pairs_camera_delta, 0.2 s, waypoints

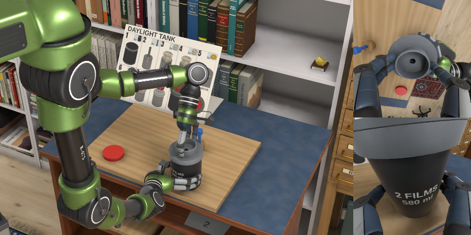R 27 176 1868, 71 -24 67, 69 42 -58, 94, tips 0 -55 145, 12 56 147, -12 56 147. L 31 89 1807, 0 81 59, -33 56 -76, 67, tips 0 43 145, 12 -41 147, -12 -42 147. Camera 1313, -1 -81 -59

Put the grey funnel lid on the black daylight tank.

R: position x=+0 y=+0 z=+0 rotation rx=+0.0 ry=+0.0 rz=+0.1 grip=-15 thumb thumb_x=+0 thumb_y=+33 thumb_z=-3 index index_x=+0 index_y=-29 index_z=-1 middle middle_x=+0 middle_y=-28 middle_z=-1 | L: position x=-1 y=+0 z=+0 rotation rx=+0.1 ry=-22.8 rz=-17.2 grip=+6 thumb thumb_x=+0 thumb_y=+4 thumb_z=+1 index index_x=+0 index_y=-3 index_z=+0 middle middle_x=+0 middle_y=-3 middle_z=+0
